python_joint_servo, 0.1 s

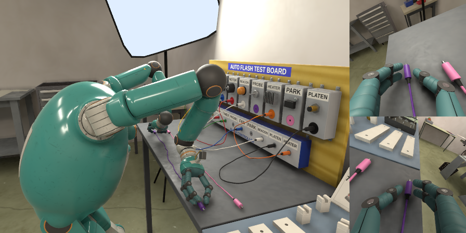R joints 130 52 -136 132 -91 95 77, 323 -366 21, -8 -85 -53, -92 -14 36, 21, tips 0 -19 146, 12 18 146, -12 19 147. L joints 127 53 -131 127 -93 99 71, 358 356 20, -3 85 -53, 92 -19 -35, 21, tips 0 19 145, 12 -18 146, -12 -19 146. Torso joints 423. Base. Camera 44 -977 462, 30 92 -25, 95 -31 -2
right.servo_j([2.262, 0.914, -2.375, 2.300, -1.580, 1.653, 1.336])
right.gripper.move(0.021)
right.move_thumb(0.000, -0.019, 0.146)
right.move_index(0.012, 0.018, 0.146)
right.move_middle(-0.012, 0.019, 0.147)
left.servo_j([2.216, 0.927, -2.287, 2.222, -1.628, 1.723, 1.241])
left.gripper.move(0.021)
left.move_thumb(0.000, 0.019, 0.145)
left.move_index(0.012, -0.018, 0.146)
left.move_middle(-0.012, -0.019, 0.146)
torso.move(0.423)
base.move(0.000, 0.000, 0.000)

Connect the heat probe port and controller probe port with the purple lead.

right.servo_j([2.260, 0.912, -2.375, 2.298, -1.581, 1.652, 1.338])
right.gripper.move(0.020)
right.move_thumb(0.000, -0.017, 0.146)
right.move_index(0.012, 0.017, 0.146)
right.move_middle(-0.012, 0.017, 0.147)
left.servo_j([2.215, 0.928, -2.287, 2.221, -1.628, 1.721, 1.241])
left.gripper.move(0.020)
left.move_thumb(0.000, 0.018, 0.146)
left.move_index(0.012, -0.016, 0.147)
left.move_middle(-0.012, -0.018, 0.147)
